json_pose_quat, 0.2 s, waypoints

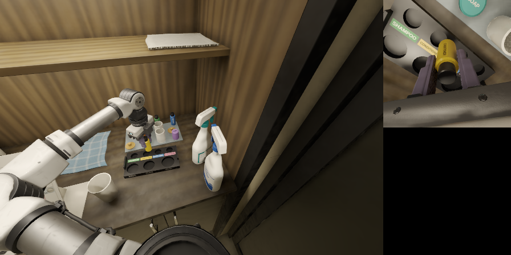R 711 122 173, 1 0 -100, 84 -54 1, 29. Base. Camera 253 -13 648, 74 -12 -67, -16 -99 0
{"arm": {"position": [0.711, 0.122, 0.173], "rotation": [0.004, 0.878, 0.478, 0.005], "gripper": 0.029}, "base": [0.000, 0.000, 0.000]}

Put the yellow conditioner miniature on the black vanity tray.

{"arm": {"position": [0.706, 0.138, 0.159], "rotation": [0.004, 0.893, 0.451, 0.004], "gripper": 0.025}, "base": [-0.001, 0.000, 0.000]}
